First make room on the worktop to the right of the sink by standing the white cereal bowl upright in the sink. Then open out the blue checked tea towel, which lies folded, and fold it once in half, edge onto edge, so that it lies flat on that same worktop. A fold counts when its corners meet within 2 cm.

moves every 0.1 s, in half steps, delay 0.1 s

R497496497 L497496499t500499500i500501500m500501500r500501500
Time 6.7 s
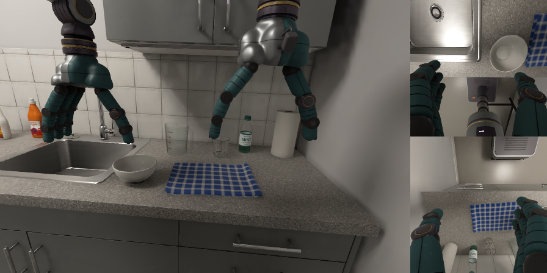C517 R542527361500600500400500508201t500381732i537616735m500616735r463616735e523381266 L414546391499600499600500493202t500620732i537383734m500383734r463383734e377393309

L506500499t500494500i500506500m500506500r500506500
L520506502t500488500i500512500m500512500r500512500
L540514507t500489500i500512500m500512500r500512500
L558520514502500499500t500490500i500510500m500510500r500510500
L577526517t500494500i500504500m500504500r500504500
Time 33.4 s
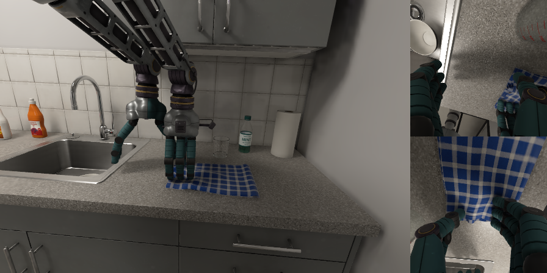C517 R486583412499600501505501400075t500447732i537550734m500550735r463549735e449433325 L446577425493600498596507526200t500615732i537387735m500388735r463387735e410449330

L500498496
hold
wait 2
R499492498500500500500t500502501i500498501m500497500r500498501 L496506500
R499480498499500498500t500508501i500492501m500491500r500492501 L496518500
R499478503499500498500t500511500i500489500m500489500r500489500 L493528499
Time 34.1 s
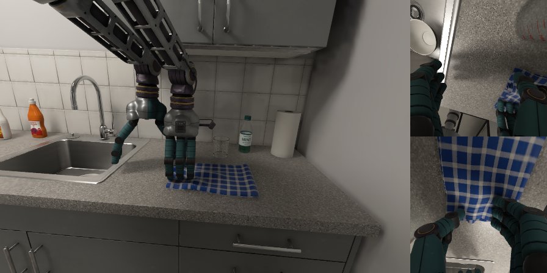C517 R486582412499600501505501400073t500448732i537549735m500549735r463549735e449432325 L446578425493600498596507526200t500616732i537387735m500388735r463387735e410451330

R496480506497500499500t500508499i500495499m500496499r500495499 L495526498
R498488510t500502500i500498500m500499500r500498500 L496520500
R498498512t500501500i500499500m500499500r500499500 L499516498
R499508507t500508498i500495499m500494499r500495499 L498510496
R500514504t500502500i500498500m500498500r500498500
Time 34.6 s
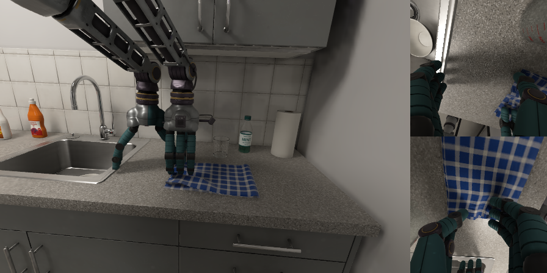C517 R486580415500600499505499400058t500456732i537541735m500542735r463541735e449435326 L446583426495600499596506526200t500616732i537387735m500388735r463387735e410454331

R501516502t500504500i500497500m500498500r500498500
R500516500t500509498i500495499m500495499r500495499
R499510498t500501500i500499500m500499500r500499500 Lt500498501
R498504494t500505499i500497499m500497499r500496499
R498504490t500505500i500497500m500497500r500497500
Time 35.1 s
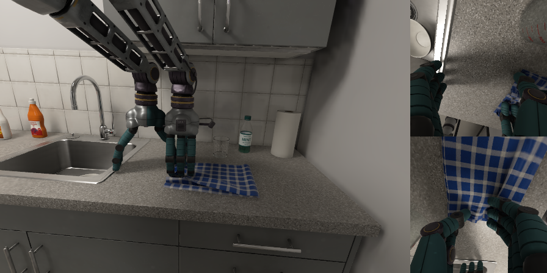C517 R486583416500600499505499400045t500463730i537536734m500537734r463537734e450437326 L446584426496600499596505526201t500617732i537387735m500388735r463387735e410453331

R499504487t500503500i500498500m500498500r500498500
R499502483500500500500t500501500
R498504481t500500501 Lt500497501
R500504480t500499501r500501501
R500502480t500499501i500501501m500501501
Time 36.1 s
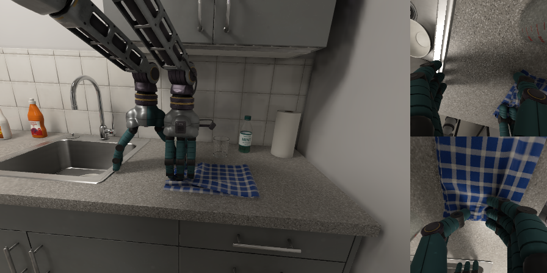C517 R486583410500600501505501400044t500461732i537534734m500534734r463533734e449431324 L446584426496600499597504526200t500616732i537387735m500388735r463387735e410453331

hold
hold
Lt500497501
L493494494
L493482494
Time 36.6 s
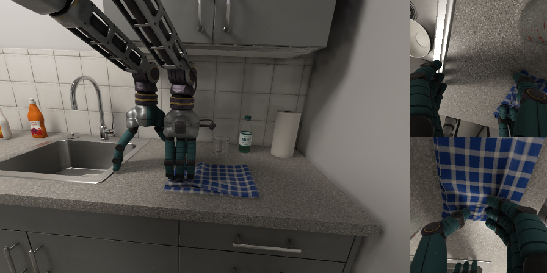C517 R486583410500600500505500400044t500461732i537534734m500534734r463533734e449431324 L446584426496600499597504526200t500616732i537387735m500388735r463387735e410453331

L496466500t500497501
L496454506t500499500
L495452509t500501500
L494464507t500502499
L496476506
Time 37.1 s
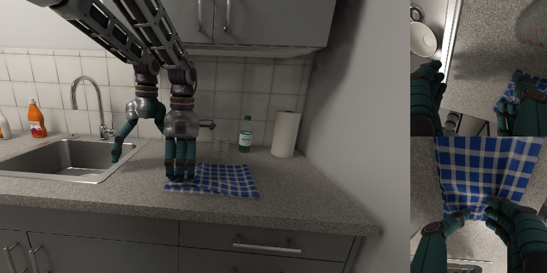C517 R486583410500600500505500400044t500461732i537534734m500534734r463533734e449431324 L445575427494600499596506526198t500614732i537387735m500388735r463387735e410451330

hold
hold
hold
hold
L505506491
L512516486
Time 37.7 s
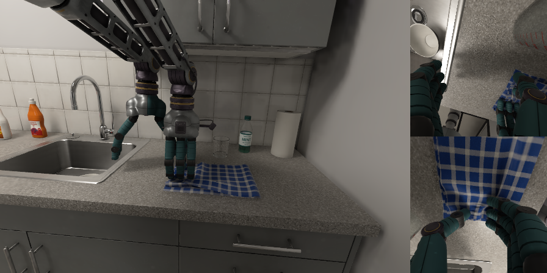C517 R486583410500600500505500400044t500462732i537534734m500534734r463533734e449431324 L445574428494600498596507526199t500615732i537387735m500388735r463387735e410452330

L516526482
L515528485
L511526489
L506524493
L500518496
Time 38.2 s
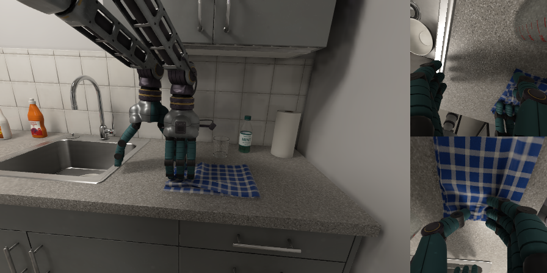C517 R486583410500600500505500400044t500462732i537534734m500534734r463533734e449431324 L449581425493600498596507526199t500615732i537387735m500388735r463387735e412456330

L498516496
L498510494
hold
R499504492
R499504487
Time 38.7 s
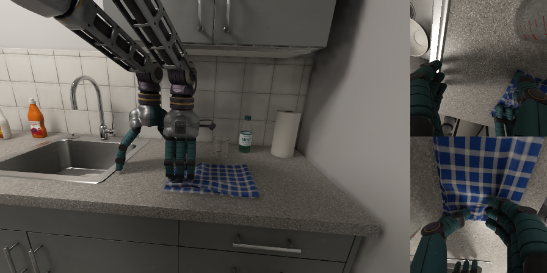C517 R486583409500600500505500400044t500462732i537534734m500534734r463534734e449431324 L449584426496600499596504526200t500616731i537387735m500388735r463387735e411455330

R499504483
R499504483 Lt500499501
R499504483
R499504483
R501504482
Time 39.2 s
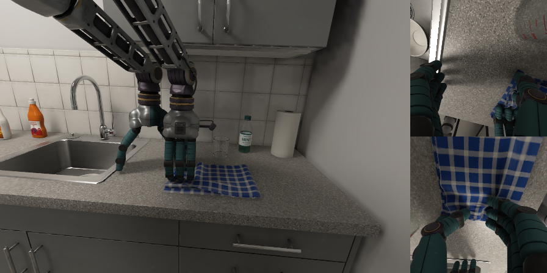C517 R486583407500600501505501400045t500461732i537534734m500534734r463533734e448429323 L450584425496600499597504526200t500616732i537387735m500388735r463387735e411454330

R501504482
R501504482
R499504483 Lt500498501
hold
R500504489
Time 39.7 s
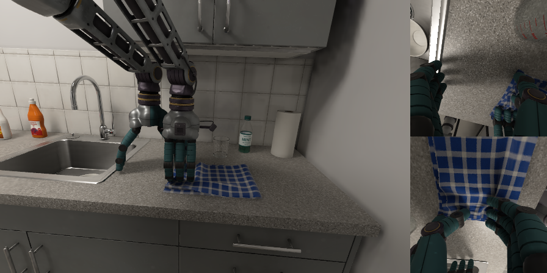C517 R486583405500600501505501400045t500461732i537533734m500534734r463533734e448427323 L450584425496600499597504526200t500616732i537387735m500388735r463387735e411455330

hold
Lt500498501
R499504494
hold
R501504491t500506498i500499500m500499500r500499500 Lt500497501
R500504485t500513496i500496499m500495499r500496499
R501504482t500520494i500492498m500492498r500493498
R500502485t500520494i500492498m500492498r500493499
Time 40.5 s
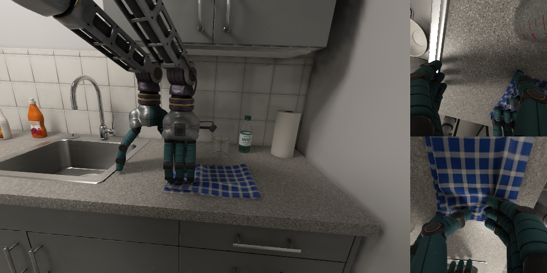C517 R486584403500600500505500400030t500471729i537529733m500529733r463528732e448427322 L450584425496600499597504526200t500616732i537387735m500388735r463387735e411454330

R499500487t500515495i500493498m500493498r500494499
R500498489t500510497i500494499m500494499r500494499
R500498489t500506499i500494500m500494500r500495500
R499498492t500505500i500495500m500495500r500496500
R499498492t500504500i500496500m500496500r500496500
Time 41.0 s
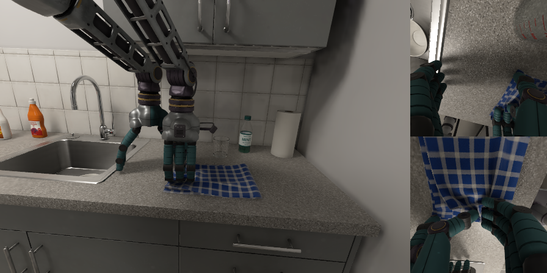C517 R487584401500600500505500400004t500487725i537519731m500519731r463519731e448426322 L450584425496600499597504526200t500616732i537387735m500388735r463387735e411454330

R499498492t500505500i500496500m500496500r500496500
R500498489t500505499i500496500m500496500r500496500
R498498490i500496499m500495499r500496500
R498498490t500506499i500496500m500494499r500496500
R499498492i500497500
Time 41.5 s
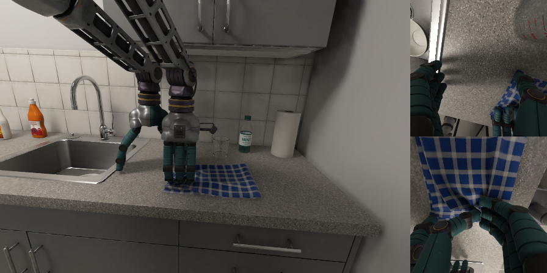C517 R487584399500600500505500400000t500490725i537513731m500517732r463513731e447425321 L450584425496600499597504526200t500616732i537387735m500388735r463387735e411454330

R501498491i500497500m500493499r500498500
R501498491t500507498i500497500m500492498r500497500
R500498489t500508497i500497500m500491498r500497500
R500498489
R501500491t500509497i500498500m500490498r500498500
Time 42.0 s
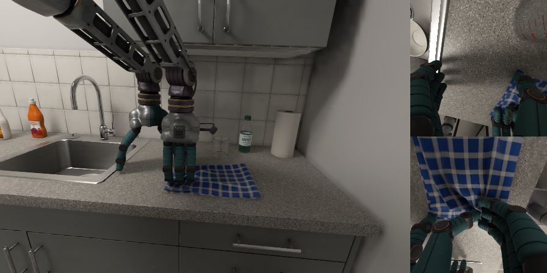C517 R487584397500600500505500400000t500490727i537509731m500517733r463509731e447423321 L450584425496600499597504526200t500616732i537387735m500388735r463387735e411454330

R499500492i500498500r500498500
R500500489t500510496m500490497r500498500
R499502487i500498500m500489497r500498500
R500502489t500511496r500498500
R500502489
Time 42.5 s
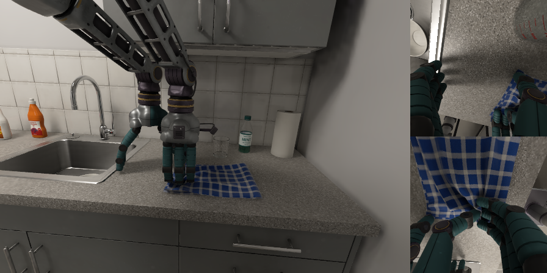C517 R487583396500600500505500400000t500490728i537506731m500517734r463506731e447422320 L450584425496600499597504526200t500616732i537387735m500388735r463387735e411454330

R500504489i500499499m500488496
Rt500512495i500498500m500487496r500498500 Lt500497500
hold
hold
Rm500486496
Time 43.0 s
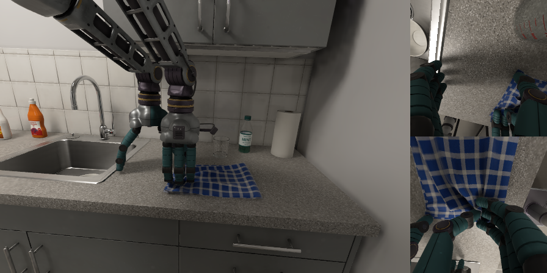C517 R487583395500600500505500400000t500490728i537504731m500517735r463504731e447422320 L450584425496600499597504526200t500616731i537387735m500388735r463387735e411455330

Rt500512495
Lt500497502
Rt500513494i500499499
Rr500499499
hold
Rr500499500
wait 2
R503494492
R508482488
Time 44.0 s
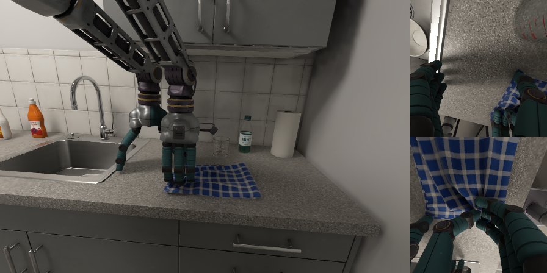C517 R487583395500600499505499400000t500491728i537503730m500518735r463503731e447421320 L450584425496600499597504526200t500616732i537387735m500388735r463387735e411455330

R512464488m500485495
R515450489t500513494i500499500
R516444491
R513450490
R509460492
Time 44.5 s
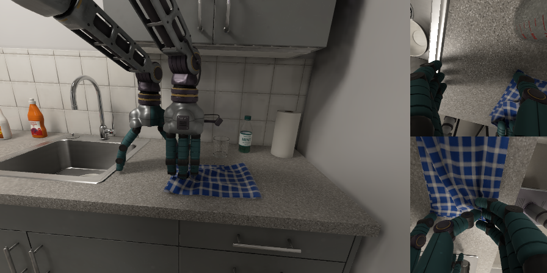C517 R491573393500600500505500400000t500491729i537503730m500518735r463503731e449413316 L450584425496600499597504526200t500616732i537387735m500388735r463387735e411455330

R506472493
R503484497
hold
hold
hold
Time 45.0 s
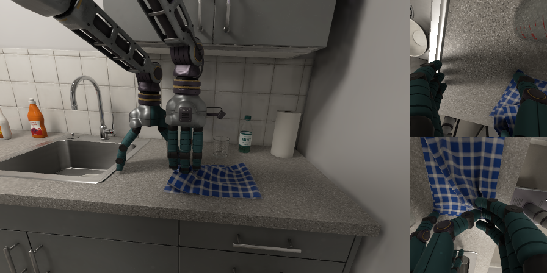C517 R492569392500600500505500400000t500491729i537503730m500518736r463503731e449411315 L450584426496600499597504526200t500616732i537387735m500388735r463387735e411455330

R499496498
R501492497500498500500 L494496496t500497502
R505484496500492500500 L494480496
R513474495500484500500 L494468496
R520466491500478500500 L498462494
R527456491500472500500 L498470494t500501499
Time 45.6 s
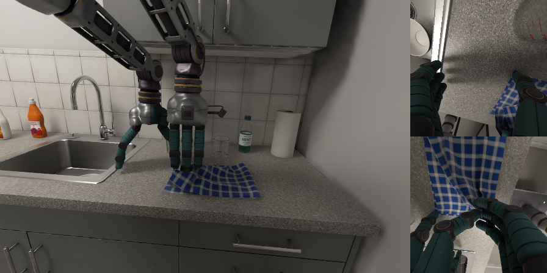C517 R494567392500600499513499401000t500491729i537503730m500518736r463503731e452408313 L449580426495600498596506526197t500613734i537387735m500388735r463387735e412452330

R530448489500466500500 L498484494t500502499
R533444490500462500500
R533444490500462500500 Lt500502499
R532444488500462500500
R532444488498462501500
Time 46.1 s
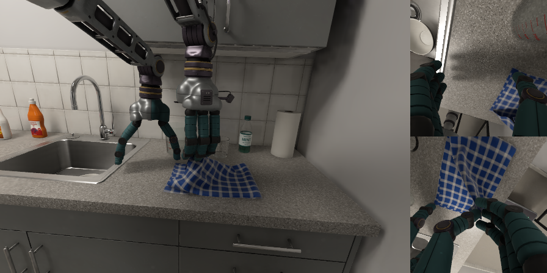C517 R502554390500600500543500409000t500492728i537503730m500519736r463503731e460399307 L449578425493600498596507526199t500615733i537387735m500388735r463387735e412452329

R534444488498462501500r500499500
R537446489500462500500
R539448490500462500500t500513494 L497496497
R539450490500462500500
R542450491500462500500m500483494
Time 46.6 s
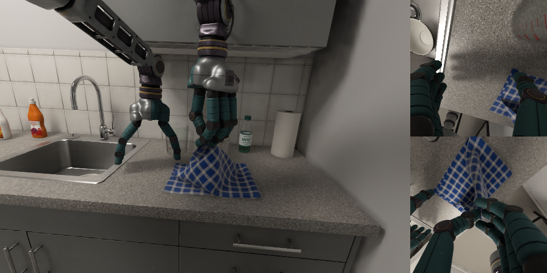C517 R512541387500600500571500429000t500492729i537503730m500519736r463502731e470391301 L449577425493600498596507526200t500615732i537387735m500388735r463387735e412452330

R546452491504462498500i500499500
R551454491506464498500
R554458488507464495500
R557458491508464494500r500499500
R560460492509464496500t500513494
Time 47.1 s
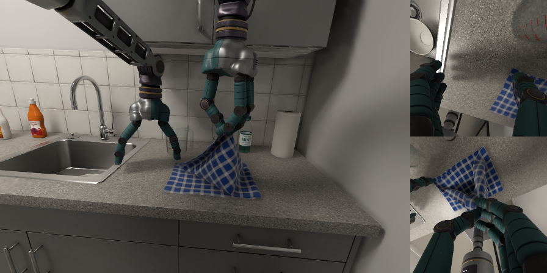C517 R525531385502600505590500457000t500492729i537502730m500519736r463502731e481385293 L449578425493600498596507526200t500615732i537387735m500388735r463387735e412452330

R561462491507464497500
R561464491507462497500
R560462492507464497500m500482494
R560462492509464496500
R553464492509468496500 L502500495
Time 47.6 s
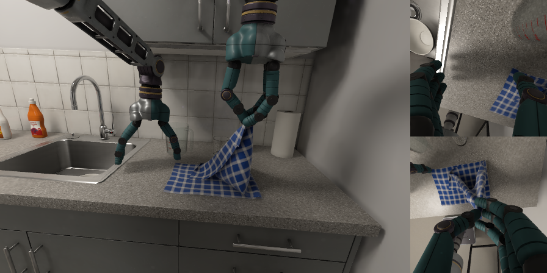C517 R541522384502599512599500488000t500492729i537502730m500519736r463501731e494381285 L449578425493600498596507526200t500615732i537387735m500388735r463387735e412452330

R545470494507472497500t500513494 L508508494
R534476494506480498500 L513516495
R524482496503486497500i500499500 L512520497
R512488497501492497500t500514493 L506520498
L501518497
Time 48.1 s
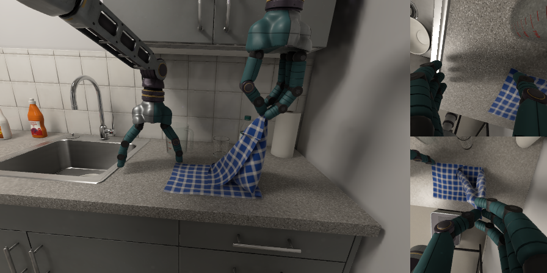C517 R551517384501599517600497509000t500492729i537501730m500519736r463501731e501380280 L452581425493600498596507526200t500615732i537387735m500388735r463387735e414458330

L496512495
L496504495
R498496496500498500500
R499498498
Lt500499500
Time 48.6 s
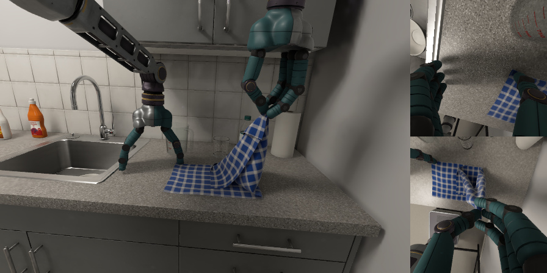C517 R551516383501599517599497510000t500493729i537501730m500519736r463501731e501380280 L452583425495600499596505526200t500616732i537387735m500388735r463387735e413457330

R497496499
Lt500499500
R497494497
R495494498 Lt500498501
hold
hold
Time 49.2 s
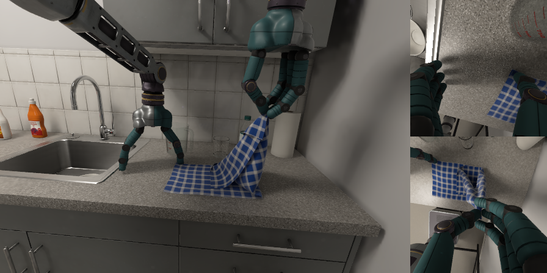C517 R551516384501599517599497510000t500493729i537501730m500519736r463501731e501380280 L452583425495600499596505526200t500616731i537387735m500388735r463387735e413457330

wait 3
Lt500498501
R504500500
R512510503502502499500 L491500493
R527524508503504501500 L487502495
R540538513503504501500 L481500495t500497501
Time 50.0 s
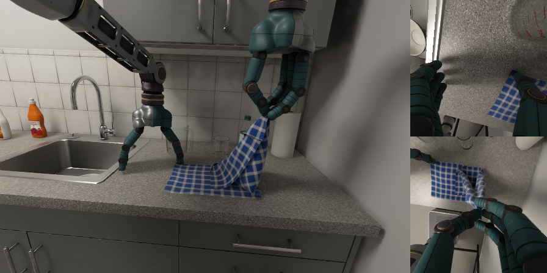C517 R554519385501598517600497509000t500493729i537501730m500519736r463501730e502382282 L452583425495600499596505526200t500616732i537387735m500388735r463387735e413456330

R555550518504506500500 L476502495e491524508
R564560523504508500500 L472500495
R569566525507508501500 L469500494
R575568527509508501500 L467500494t500496502
R576570526508508499500 L469500494
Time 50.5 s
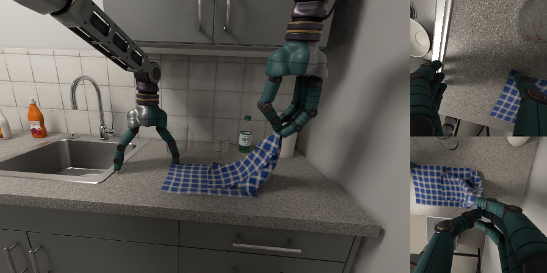C517 R570535391500598519600499503000t500493729i537501730m500519736r463501731e512396293 L446584425496600499597505526201t500617731i537387735m500388735r463387735e409452331

R576570526508510499500 L466500493t500496502
R569568529508508499500 L463500494
R563568530508508499500m500481493 L458502494t500496501
R554564534508506499500 L452500494t500495501
R545560533508506499500 L447502494
